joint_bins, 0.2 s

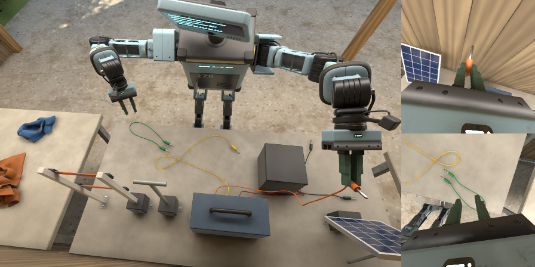R joints 64 92 -18 130 99 -86 16, 386 -383 230, 32 14 -94, 42 -91 0, 31. L joints 145 33 -90 52 74 -64 28, 753 350 517, 87 8 -49, 10 -99 2, 13. Torso joints 425. Base. Camera 930 19 997, -50 -7 -86, -9 100 -2

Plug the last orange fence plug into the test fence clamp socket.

128 128 128 128 128 128 128 71 128 128 128 128 128 128 128 0 128 128 128 128
